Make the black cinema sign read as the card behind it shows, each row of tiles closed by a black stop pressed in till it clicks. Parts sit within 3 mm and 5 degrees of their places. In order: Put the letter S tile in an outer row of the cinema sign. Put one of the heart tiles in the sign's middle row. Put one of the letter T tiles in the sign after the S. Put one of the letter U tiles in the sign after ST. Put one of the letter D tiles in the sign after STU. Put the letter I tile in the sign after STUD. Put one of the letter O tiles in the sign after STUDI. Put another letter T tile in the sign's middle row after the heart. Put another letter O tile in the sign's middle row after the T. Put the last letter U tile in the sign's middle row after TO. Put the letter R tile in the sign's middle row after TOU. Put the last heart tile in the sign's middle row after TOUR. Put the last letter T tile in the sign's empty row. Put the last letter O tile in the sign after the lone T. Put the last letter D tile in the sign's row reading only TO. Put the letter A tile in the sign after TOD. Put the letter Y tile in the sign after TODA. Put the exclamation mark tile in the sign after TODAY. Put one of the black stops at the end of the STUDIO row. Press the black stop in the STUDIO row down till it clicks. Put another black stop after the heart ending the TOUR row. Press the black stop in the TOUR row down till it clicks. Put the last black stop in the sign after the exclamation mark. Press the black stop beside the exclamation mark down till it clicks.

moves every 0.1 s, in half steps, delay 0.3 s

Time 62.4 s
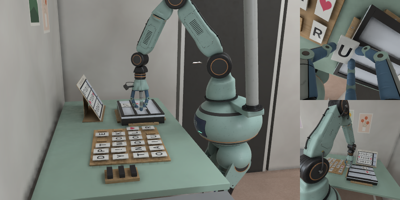C515 R487611629501600495487505599038t500460646i517511647m483514648e531475617

R463500600
R462500603498502501500
R463500600497502499500
R461500602
R463500600497500499500
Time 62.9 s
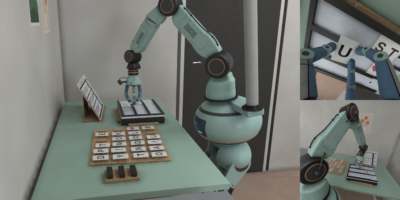C515 R476612657502600492487508599038t500460646i517511647m483514648e525483632

R463500600496500500500
R461504599496500500500
R463516593
R468528580
R482536550
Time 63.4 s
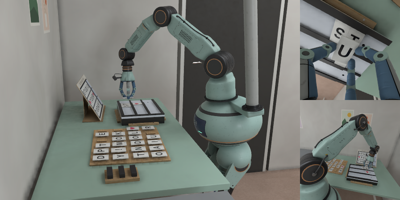C515 R465612687502599487488513598038t500460646i517511647m483514648e518500651

R493538519
R498524504
R499508498
hold
hold
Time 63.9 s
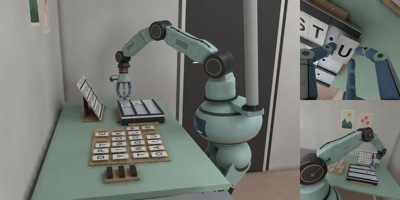C515 R460620701503599487488514598038t500460646i517511647m483514648e515514659

R500504500
R500508500501500502500
R500508500
R500506500501500502500
R500506500
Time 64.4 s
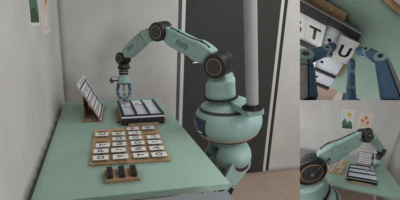C515 R460621701502599487488513598038t500460646i517511647m483514648e515514659

hold
hold
hold
Rt500493501i500498500m500496499
Rt500492501m500495499
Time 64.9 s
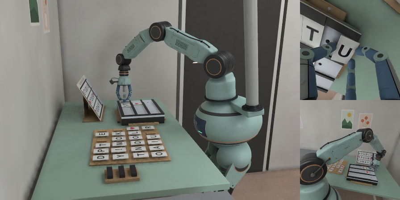C515 R460622701501599488488512599038t500460646i517511647m483514648e515514659

Rt500492501
Rt500495500m501497499
Rt500498499m501499499
Rt500500499m501500499
Rm500501500
hold
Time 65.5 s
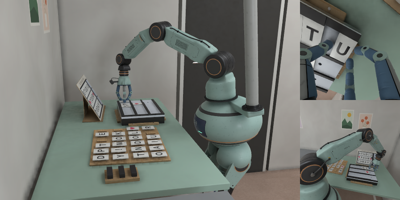C515 R460622701501599488488512599042t500451647i517509647m483509647e515514659

hold
R497492499500494500500
R497488499499488498500
R500490488
R504498473
R507500460
R511500447
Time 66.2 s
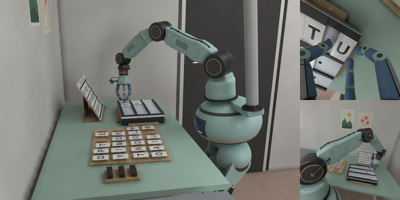C515 R459621701502599488484513598042t500451646i517509647m484509647e515514659

R510500446
R510500449
R507500460
R505500471
R504502483
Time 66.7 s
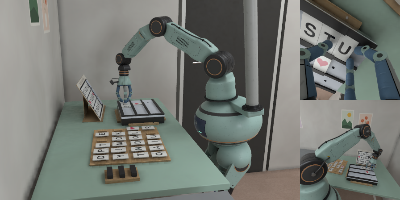C515 R461620690502599488483512598042t500451646i517509647m484509647e515507653

hold
hold
hold
R500480500
R502462492
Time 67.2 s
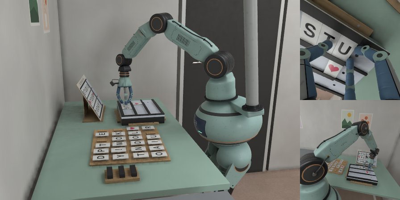C515 R463620683502599488483513598042t500451646i517509647m484509647e515503649

R509458459
R515466424
R519478400503500501500
R520492392
R522500390503500501500
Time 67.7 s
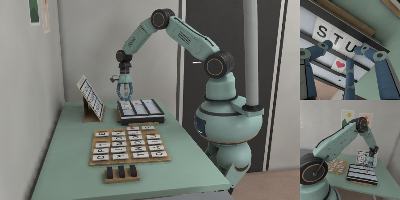C515 R464613678502599488483513598042t500451646i517509647m484509647e517498646

R522500390503502501500
R520500392502502499500
R519500390502500499500
R521500389503500501500
R522500390
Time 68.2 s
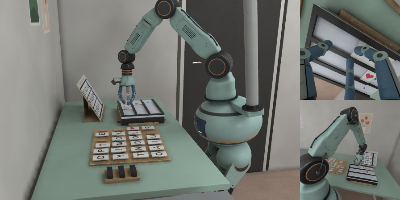C515 R469611649501600491484509598042t500451646i517509647m484509647e522485630

R522500390502502499500
R520500392502502499500
R519500390503500501500
R522500390
R522500390500502500500
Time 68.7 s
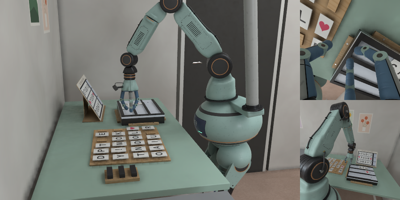C515 R475612616501600495485505599042t500451646i517509647m484509647e526478611

R520500392501502502500
R520500392503500501500
R521500389502500499500
R520504392502502499500
R520512394503502501500
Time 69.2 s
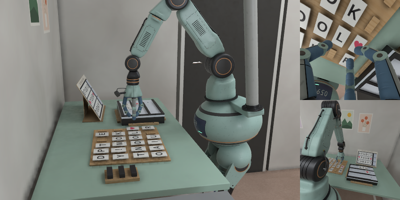C515 R480612589500600498485502599042t500451646i517509647m484509647e529476600

R516536411
R513556432
R507560462
R501546490
R500526500
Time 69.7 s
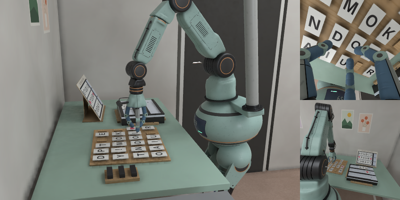C515 R486617562500600501486499599042t500451646i517509647m484509647e529479585

hold
hold
R501514502
R503526501
R502528499
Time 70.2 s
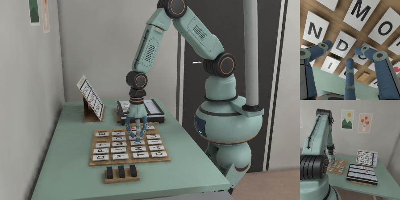C515 R486625559500600500486500599042t500451646i517509647m484509647e524486580

R499520498
R499512498
R501504497
R501500497
hold
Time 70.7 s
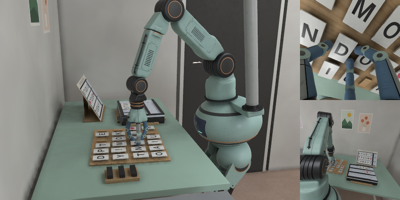C515 R486631559500600500486500599042t500451646i517509647m484509647e521489579

hold
Rt500506500
hold
Rt500506500
Rt500505500
Rt500506500
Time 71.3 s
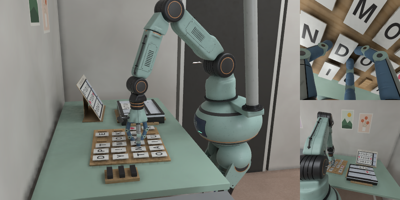C515 R487631559500600500486500599040t500454646i517509647m484509647e521490579

Rt500506500m500499500
Rt500507499m500498499
Rt500508498m499496499
Rm500496499
Rt500508498m501495499
hold
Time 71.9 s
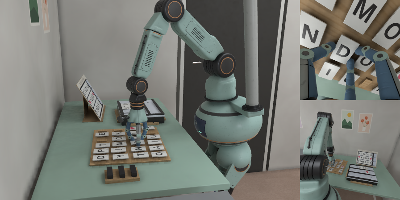C515 R487631559500600500486500599038t500458647i517511647m483511647e521489579

hold
R500480500
R501458502
R500434512
R496422527
R489430557
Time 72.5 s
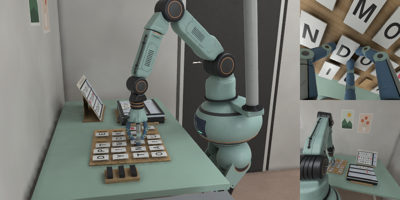C515 R486628559500600500486500599038t500459646i516512647m483511647e523486580

R484454586
R479476604497500499500
R478492610
R480500608499498498500
R480502608499498498500
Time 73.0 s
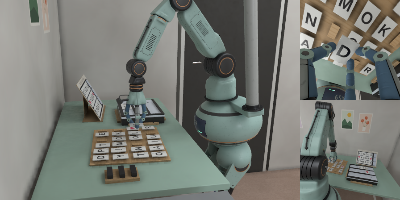C515 R484612573500600499486501599038t500459646i516512647m483511647e531476593

R480502608497500499500
R479500611
R478500610499498498500
R479500607
R480500608500498500500
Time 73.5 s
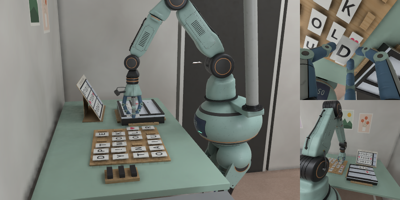C515 R478612603501600495485505599038t500459646i516512647m483511647e528477607

R479500611498500501500
R479500611497500499500
R480500608
R480500608500498500500
R478500610500498500500
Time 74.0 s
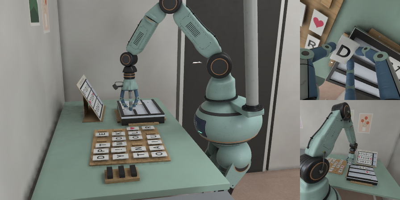C515 R473611629501600493484507599038t500460646i516512647m483511647e525480618

R479500607499498498500
R480500608497500499500
R480500608
R480500608500498500500
R478500610497498499500
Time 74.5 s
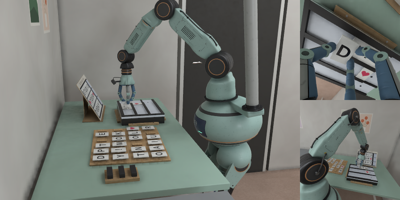C515 R467612659502600491483510598038t500460646i516512647m483511647e521488634

R479504607497498499500
R480516601
R483528587500500500500
R488536555
R496540524
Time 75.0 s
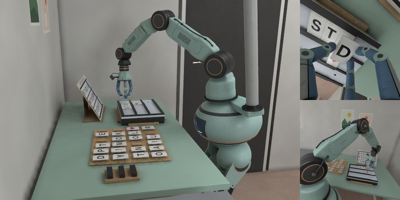C515 R462612689503599487482513598038t500460646i516512647m483511647e517501651

R499526503
hold
R499500498
hold
hold
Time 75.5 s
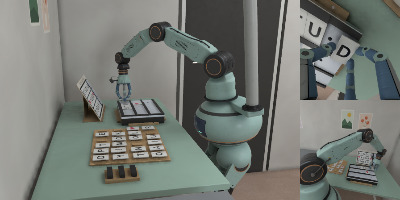C515 R459620701503599487482513597038t500460646i516512647m483511647e515514659

R500504500
R500510500501498502500
R500512500
R500512500
hold
hold
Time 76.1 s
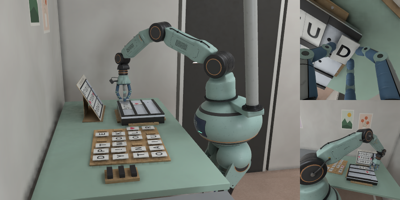C515 R459621701503599488481513597038t500460646i516512647m483511647e515515659

hold
R500500500t500493501i501496499m500498500
Rt500492501
Rt500492501i501496499
Rt500495500
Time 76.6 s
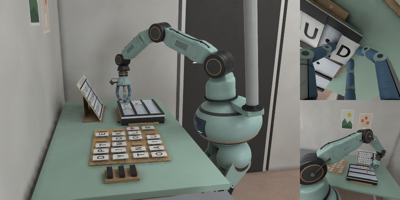C515 R459623701503599488481512597038t500460646i516512647m483511647e514515659

Rt500498499i499501500
Rt500500499
Rt500501499
Rt500501500i500501500
hold
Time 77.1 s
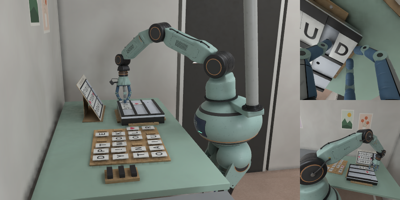C515 R459623701503599488481512597043t500450647i517509646m483509647e514515659

hold
R500492500
R500484500
R502486489
R505496475
R507500460
R510500449499502498500
R510498446
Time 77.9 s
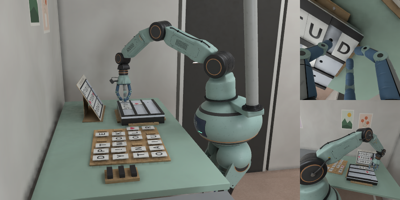C515 R460620700503599488481512597042t500451647i517509646m483509647e515513658

R510500449
R507500460
R505500471
R502502484
hold
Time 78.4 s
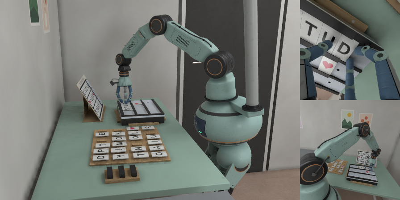C515 R462620687503599488482513598042t500451647i517510647m483509647e515505652

R500500500
hold
R500496500
R502482499
R503468493
R513462465
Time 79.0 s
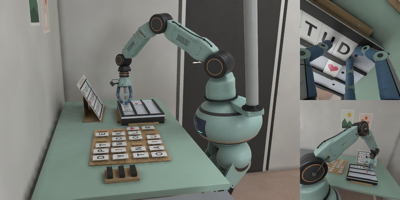C515 R463620684503599487482513598042t500451647i517510647m483509647e515504650

R523462435
R530476414503500501500
R532490403
R535498399503502501500
R536500401503502501500
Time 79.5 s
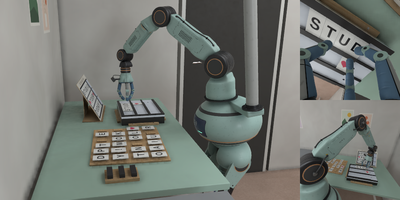C515 R466612674503599488482512598042t500451647i517510646m483509647e519495644

R536500401
R535500399502500499500
R535500399503500501500
R536500398503502501500
R537500400
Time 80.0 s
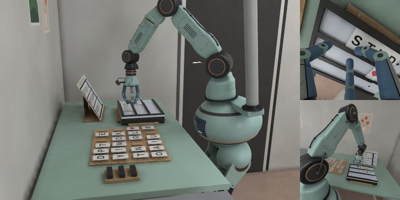C515 R475611647502600491483509598042t500451647i517510646m483509647e524482629

R536502401502500499500
R534500402
R535500399500502500500
R536500401501502502500
R536500401503502501500
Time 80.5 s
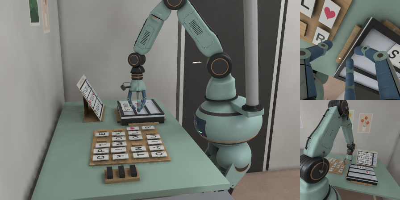C515 R485612620501600495484505598042t500451647i517510646m483509647e530475615

R534500402
R535500399500500500500
R535500399500500500500
R535502399502502499500
R535506399503502501500
